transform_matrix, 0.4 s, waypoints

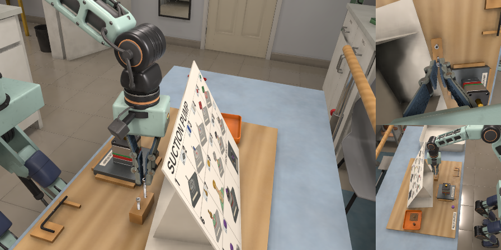R 576 -123 114, 0 1 -100, -99 -16 0, 8. Base. Camera 778 -587 569, -20 82 -54, 96 27 6
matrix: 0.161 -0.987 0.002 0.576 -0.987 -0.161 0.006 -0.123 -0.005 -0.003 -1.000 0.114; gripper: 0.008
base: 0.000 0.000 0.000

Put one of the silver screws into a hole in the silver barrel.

matrix: 0.160 -0.987 0.003 0.498 -0.987 -0.160 0.006 -0.031 -0.006 -0.004 -1.000 0.199; gripper: 0.000
